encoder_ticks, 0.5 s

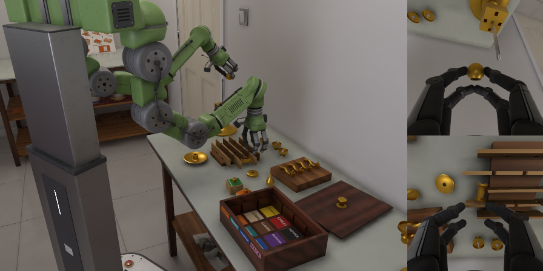R joints 16 0 42 74 60 -147 -19, 506 -324 856, 5 -1 -100, 47 88 1, 35, tips 19 -25 147, 18 26 146, -18 26 146, -18 -26 147. L joints -25 33 32 65 28 -107 -48, 713 -68 1082, 65 -18 -74, 27 96 0, 25, tips 19 21 146, 18 -20 146, -18 -7 142, -18 5 141. Torso joints 694. Base. Camera -603 -954 1495, 71 57 -42, 62 -79 -2
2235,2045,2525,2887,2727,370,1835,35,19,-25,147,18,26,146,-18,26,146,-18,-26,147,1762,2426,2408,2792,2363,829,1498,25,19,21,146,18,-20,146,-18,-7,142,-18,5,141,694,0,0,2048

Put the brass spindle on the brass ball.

2235,2047,2524,2861,2732,368,1855,36,19,-26,147,18,26,147,-18,26,146,-18,-26,146,1805,2411,2439,2805,2384,789,1515,10,19,3,139,18,6,136,-18,2,137,-18,-4,137,694,0,0,2048
